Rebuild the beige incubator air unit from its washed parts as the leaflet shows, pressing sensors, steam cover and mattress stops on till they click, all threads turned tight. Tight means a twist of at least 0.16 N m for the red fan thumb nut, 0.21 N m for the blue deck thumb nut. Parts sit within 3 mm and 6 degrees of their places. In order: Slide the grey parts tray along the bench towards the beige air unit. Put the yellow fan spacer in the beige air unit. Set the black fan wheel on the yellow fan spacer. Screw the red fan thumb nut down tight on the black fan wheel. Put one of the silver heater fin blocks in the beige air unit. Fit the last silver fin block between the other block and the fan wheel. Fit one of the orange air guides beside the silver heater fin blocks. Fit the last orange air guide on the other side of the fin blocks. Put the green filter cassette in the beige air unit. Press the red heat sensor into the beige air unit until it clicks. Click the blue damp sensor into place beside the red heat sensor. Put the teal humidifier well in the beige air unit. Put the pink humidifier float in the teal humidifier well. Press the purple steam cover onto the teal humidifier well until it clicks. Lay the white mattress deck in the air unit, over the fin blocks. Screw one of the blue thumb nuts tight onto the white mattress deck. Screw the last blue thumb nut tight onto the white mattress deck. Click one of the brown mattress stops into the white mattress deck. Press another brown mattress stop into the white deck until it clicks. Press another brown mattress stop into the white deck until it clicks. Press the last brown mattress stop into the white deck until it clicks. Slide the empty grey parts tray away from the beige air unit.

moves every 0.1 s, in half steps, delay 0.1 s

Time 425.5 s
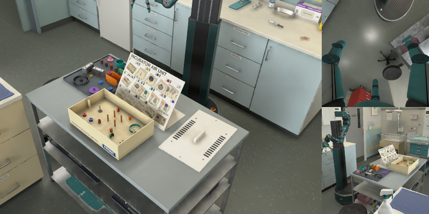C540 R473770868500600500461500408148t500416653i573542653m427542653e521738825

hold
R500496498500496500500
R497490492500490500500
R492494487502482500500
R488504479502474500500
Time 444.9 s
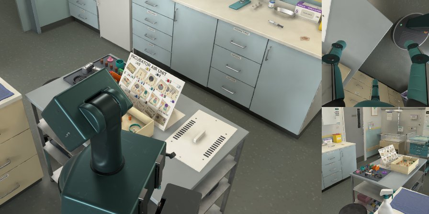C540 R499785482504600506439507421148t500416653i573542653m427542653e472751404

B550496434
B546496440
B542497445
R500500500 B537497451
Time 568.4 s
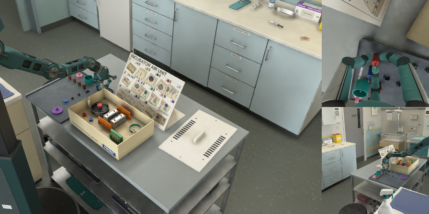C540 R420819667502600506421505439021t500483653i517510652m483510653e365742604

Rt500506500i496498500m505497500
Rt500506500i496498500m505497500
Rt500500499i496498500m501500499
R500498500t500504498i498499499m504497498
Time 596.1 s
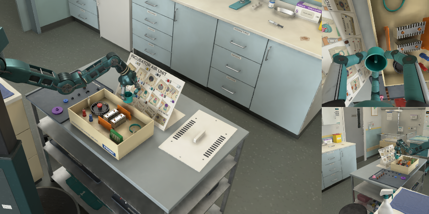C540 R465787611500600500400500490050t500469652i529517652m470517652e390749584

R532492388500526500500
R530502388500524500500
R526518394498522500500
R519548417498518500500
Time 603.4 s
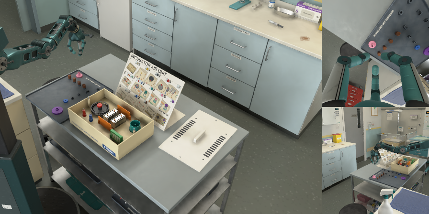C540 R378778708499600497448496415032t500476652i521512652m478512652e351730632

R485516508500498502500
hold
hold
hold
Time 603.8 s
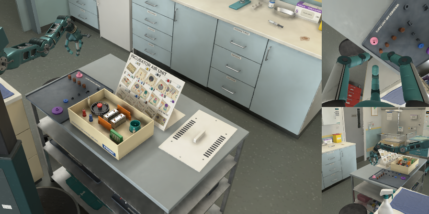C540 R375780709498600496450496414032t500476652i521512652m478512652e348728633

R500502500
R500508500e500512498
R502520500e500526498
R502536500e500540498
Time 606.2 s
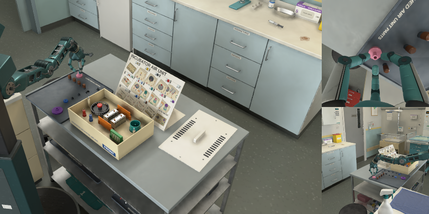C540 R375815709499600497450497413027t500479652i519511652m481511652e348762633

R500518500t500505500i496498500m504498500
R500508500t500505500i496498500m504498500
Rt500505500i496498500m504498500
Rt500505500i496498500m504498500
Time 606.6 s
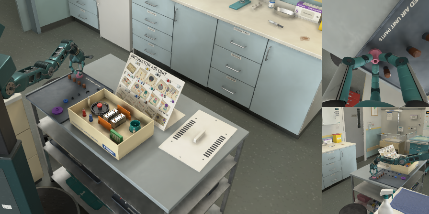C540 R375818709498600497450497413018t500484652i515509652m484509652e348762632

Rt500505500i496498500m504498500
Rt500503500i496497500m504498500
R500498500t500502499i497498499m503498499
R500480500t500506496i492495495m508496495
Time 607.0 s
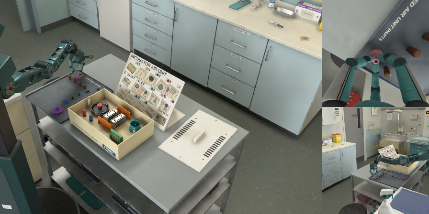C540 R375818709499600497450497413012t500487653i513508654m487508653e348762632

R500456500t500510494i487492491m512493492
R502426500t500511494i486492491m513492492
R509410495500502500500m512493493
R532412480500508500500
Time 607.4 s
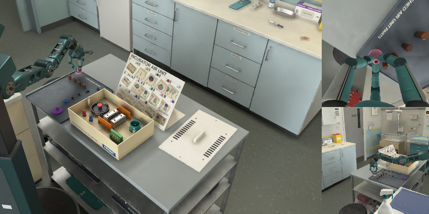C540 R375807709499600498450497413010t500488652i513507652m488507652e348761633

R559428465498514500500
R583454453498518500500
R595474447500520500500
R598488443500522500500
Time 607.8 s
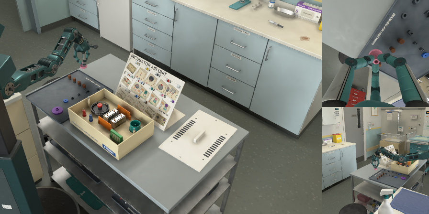C540 R388794702498600498442497419010t500488652i513507652m488507652e354758632

R598488443500522500500
R596488441498522500500
R594488437498522500500
R591488432500524500500
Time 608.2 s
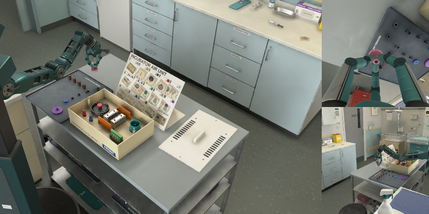C540 R410791688498600498428497430010t500488652i513507652m488507652e368758625

R587488430500524500500
R584488426500522500500
R582488424500522498500
R580488419498522498500
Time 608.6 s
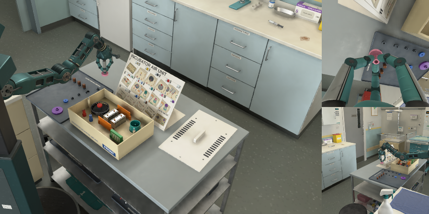C540 R426789675497600499419497441010t500488652i513507652m488507652e375759620

R577488417498522500500
R575486415500522500500
R571488414500524500500
R566488410500524500500
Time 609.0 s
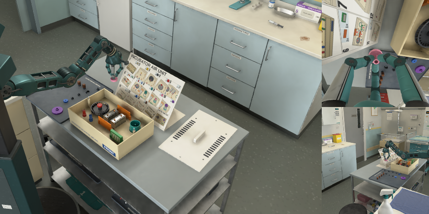C540 R441787658497600499411497455010t500488652i513507652m488507652e384759612

R562488409500522500500
R560488405500522500500
R557488401498522500500
R553486400498524500500
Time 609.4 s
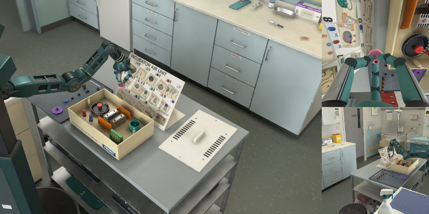C540 R454784639497600499405497470010t500488652i513507652m488507652e391759603

R549486398500524500500
R545486398500524500500
R541488397500522500500
R537486395498522500500i486491492m512494494
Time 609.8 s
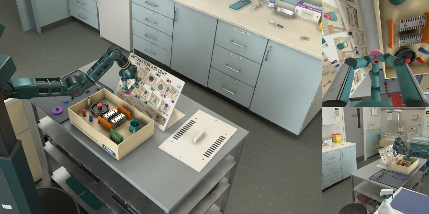C540 R464782618496600500401496486010t500488652i513507652m488507652e398759592

R532488394498522500500
R530486392500524500500
R526490390500524500500
R524500391500524500500
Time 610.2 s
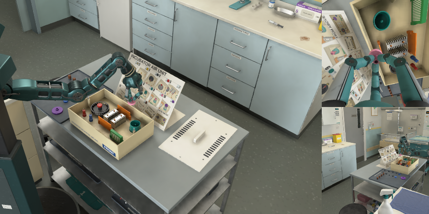C540 R471779593496600501400496505010t500488652i512507652m488507652e404758578

R523518397498522500500
R517548422498516500500
R511570451500510498500
R504570479i486491491m512494493
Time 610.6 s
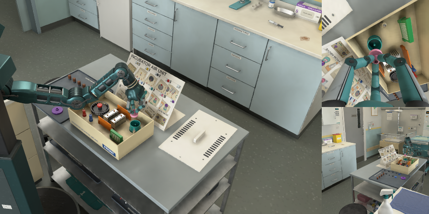C540 R475785577496600501401496516010t500488652i512507652m488507652e405760571

R501552494500502500500i486491491m512494493
R500526500i486491491m512494493
R498510500t501509496i486491492m512495494
Ri486491492m512495494
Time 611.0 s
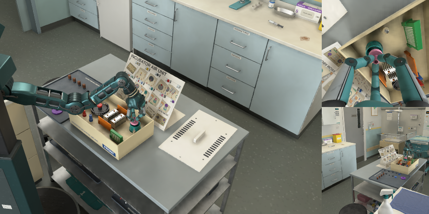C540 R475794576496600501402496518010t500488652i512507652m488507652e403767568

Ri486491492m512495494
Ri486491491m512495493
R500500500i486491491m512495493
Ri486491491m512495493
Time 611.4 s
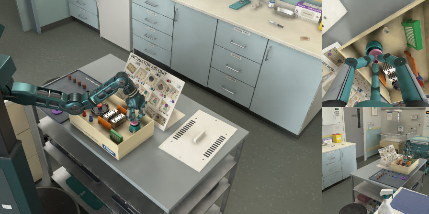C540 R475794576496600501402496518010t500488652i512507652m488507652e403767569

Ri486491492m512495494
Ri486491492m512495494
Ri486491492m512495494
Ri486491491m512495494
R504498502500500496500i486490491m512495494
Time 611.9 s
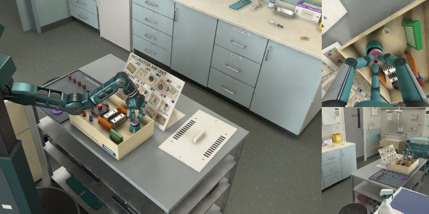C540 R475794576496600501402496518010t500488652i512507652m488507651e403767568

R506500501497500492500i486490491m512495494
R504508502i486491492m512495494
R500516500i486491492m512495494
R500522500t501510495i486491492m512495494
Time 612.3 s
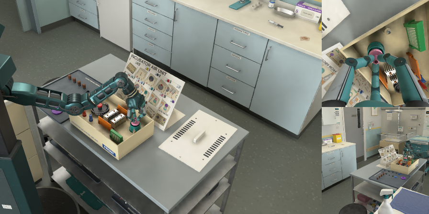C540 R476795576500600500402500518010t500488652i512507652m488507652e402769569

R500528500t501510495i486490491m512495494
R500530500t501509495i486490491m512495494
R500530500t501509495i486490491m512495494
R500520500t501509495i486490491m512495494
